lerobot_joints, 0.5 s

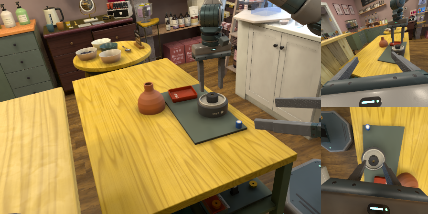R joints -48 145 43 102 121 -66 149, 605 -255 119, 1 0 -100, 98 -21 1, 63. L joints 45 38 -25 117 -99 56 -15, 649 89 199, 46 -86 -23, -89 -45 -9, 128. Torso joints 593. Camera 1079 499 568, -28 -82 -51, -91 39 -12
{"right_j1.pos": -47.8, "right_j2.pos": 145.5, "right_j3.pos": 42.8, "right_j4.pos": 101.6, "right_j5.pos": 120.9, "right_j6.pos": -66.3, "right_j7.pos": 148.5, "right_grip.pos": 49, "left_j1.pos": 45.5, "left_j2.pos": 37.8, "left_j3.pos": -25.1, "left_j4.pos": 117.2, "left_j5.pos": -99.1, "left_j6.pos": 55.6, "left_j7.pos": -15.4, "left_grip.pos": 100, "t1.pos": 592.9}

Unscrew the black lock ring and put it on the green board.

{"right_j1.pos": -48.7, "right_j2.pos": 145.8, "right_j3.pos": 42.7, "right_j4.pos": 101.9, "right_j5.pos": 120.8, "right_j6.pos": -65.8, "right_j7.pos": 155.2, "right_grip.pos": 49, "left_j1.pos": 45.5, "left_j2.pos": 37.8, "left_j3.pos": -25.1, "left_j4.pos": 117.1, "left_j5.pos": -99.1, "left_j6.pos": 55.6, "left_j7.pos": -15.4, "left_grip.pos": 100, "t1.pos": 592.4}
